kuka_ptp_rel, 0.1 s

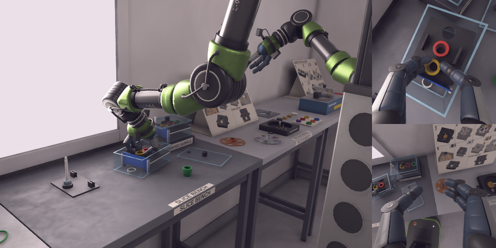R joints 7 -10 132 50 -92 74, 501 -159 331, 67 12 -74, 17 -99 0, 43, tips 0 -31 146, 12 29 147, -12 29 147. L joints 21 8 74 36 -99 16, 534 269 62, 47 -22 -86, -64 -75 -16, 20, tips 0 19 145, 12 -13 145, -12 -24 147. Torso joints 758. Camera -434 728 478, 80 -53 -28, -54 -84 4

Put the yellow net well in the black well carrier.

R: GRIP(42.8)
L: GRIP(5.6)
L: SET_thumb({thumb_x 0.0, thumb_y 1.2, thumb_z 1.0})
L: SET_middle({middle_x 0.0, middle_y -2.5, middle_z 0.7})
